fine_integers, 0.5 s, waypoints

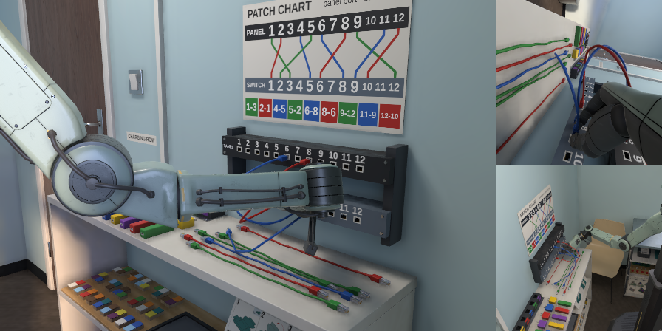R 411 611 125, 15 88 -45, -97 21 8, 1, tips 18 42 149, 22 69 150, 9 54 76, -14 51 68. Base. Camera 698 -254 411, -45 87 -20, 89 45 0
41097,61080,12501,-13210,17155,9017,64,1789,4195,14852,2215,6896,15037,862,5442,7565,-1353,5127,6778,0,0,0

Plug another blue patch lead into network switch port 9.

40851,60160,12504,-13203,17150,9006,0,2064,5590,14551,2415,5592,14636,859,5445,7556,-1355,5130,6834,11,0,13
